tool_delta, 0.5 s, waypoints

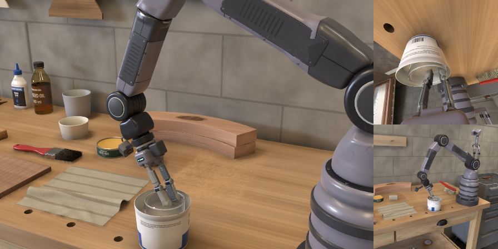R -36 422 753, 41 87 -28, 56 -1 83, 14. Camera 512, 0 34 94, 100 0 0

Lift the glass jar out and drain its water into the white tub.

R489465482501501502501
